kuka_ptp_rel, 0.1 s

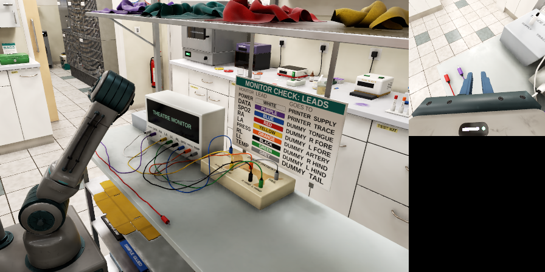R joints 22 35 89 114 -58 31 30, 410 418 953, 28 60 -75, 91 -41 0, 19. Torso joints 353. Base. Camera -20 -827 1437, 56 72 -40, 79 -61 1

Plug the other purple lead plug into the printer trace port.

PTP_REL {A1 -0.64, A2 2.83, A3 1.02, A4 -0.29, A5 0.06, A6 0.46, A7 -4.09}
GRIP(18.1)
